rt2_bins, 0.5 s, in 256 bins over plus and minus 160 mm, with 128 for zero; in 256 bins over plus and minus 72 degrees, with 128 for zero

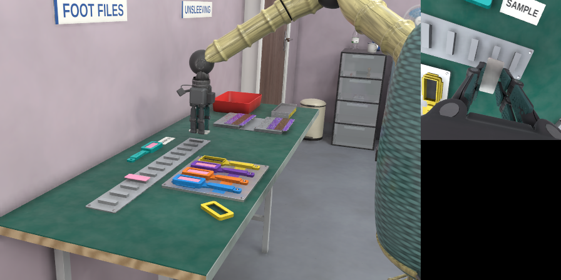R 842 -381 78, 2 0 -100, 12 -99 0, 30. Camera 108 985 503, 43 -85 -29, -89 -46 3

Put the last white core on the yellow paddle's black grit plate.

0 71 200 128 128 128 128 194
